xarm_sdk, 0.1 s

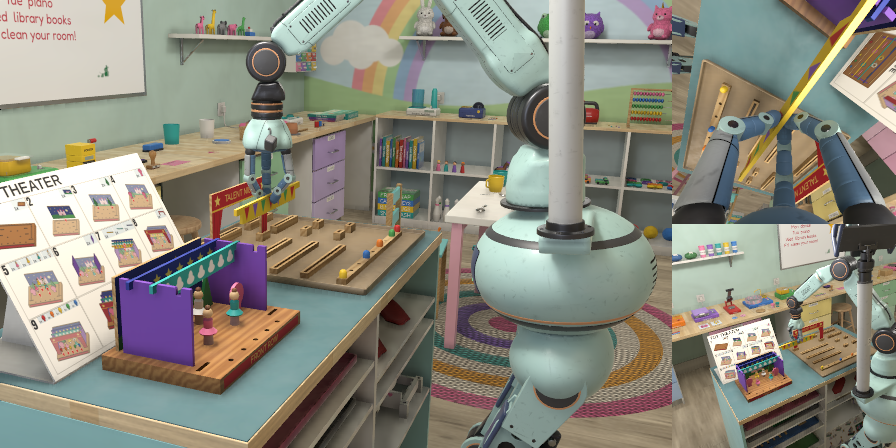R 468 194 194, 0 -1 -100, 100 1 0, 1, tips 0 -12 146, 4 4 145, -7 4 144. Base. Camera -120 1361 476, 35 -90 -25, -93 -36 2
arm.set_servo_cartesian([467.7, 193.7, 193.8, -179.9, 0.6, 90.5])
arm.set_gripper_position(7)
arm.move_thumb(0.0, -12.0, 145.6)
arm.move_index(3.7, 4.3, 145.0)
arm.move_middle(-6.8, 4.3, 144.0)
base.move(0.0, 0.0, 0.0)

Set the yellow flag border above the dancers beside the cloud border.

arm.set_servo_cartesian([458.1, 246.2, 201.8, -179.8, 0.3, 90.5])
arm.set_gripper_position(81)
arm.move_thumb(0.0, 7.7, 134.1)
arm.move_index(-17.6, -10.6, 125.9)
arm.move_middle(13.9, -8.1, 127.9)
base.move(-0.1, 0.0, 0.0)
